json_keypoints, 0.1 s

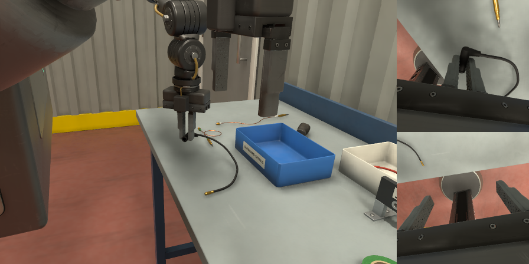R 371 -111 264, 0 0 -100, 0 -100 0, 110. L 433 247 55, 1 0 -100, 73 -68 1, 13. Base. Camera 169 -441 365, 37 85 -38, 92 -39 2
{"right": {"points": [370.7, -110.5, 384.1, 370.7, -45.6, 264.1, 370.6, -175.6, 264.1]}, "left": {"points": [432.2, 246.7, 175.4, 445.4, 235.4, 55.5, 421.0, 258.2, 55.3]}, "base": [0.0, 0.0, 0.000]}

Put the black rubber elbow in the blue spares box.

{"right": {"points": [370.6, -110.8, 384.2, 370.7, -45.8, 264.2, 370.6, -175.8, 264.2]}, "left": {"points": [432.6, 245.9, 227.5, 440.9, 238.9, 107.5, 425.6, 253.2, 107.4]}, "base": [0.1, 0.0, 0.000]}
